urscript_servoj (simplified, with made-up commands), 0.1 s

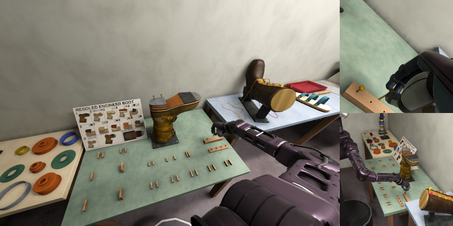R joints -31 69 15 88 63 -32 13, 390 -532 102, 7 -2 -100, 96 -25 8, 2, tips 13 31 104, 20 46 105, 5 47 105, -8 35 49, -18 35 45. Torso joints 632. Base. Camera 124 -46 682, 66 -38 -65, -50 -87 0
servoj([-0.5436, 1.2064, 0.2684, 1.5334, 1.1022, -0.5556, 0.2204])
rq_move(247)
set_thumb([0.013, 0.031, 0.104])
set_index([0.020, 0.046, 0.105])
set_middle([0.005, 0.047, 0.105])
set_ring([-0.008, 0.035, 0.049])
set_little([-0.018, 0.035, 0.045])
set_torso([0.632])
set_base([0.000, 0.000, 0.0000])

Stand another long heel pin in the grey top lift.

servoj([-0.7695, 1.1862, 0.6024, 1.7226, 1.0841, -0.7212, 0.2792])
rq_move(255)
set_thumb([0.014, 0.038, 0.102])
set_index([0.020, 0.043, 0.104])
set_middle([0.005, 0.043, 0.103])
set_ring([-0.008, 0.036, 0.047])
set_little([-0.017, 0.035, 0.044])
set_base([0.000, 0.000, -0.0002])
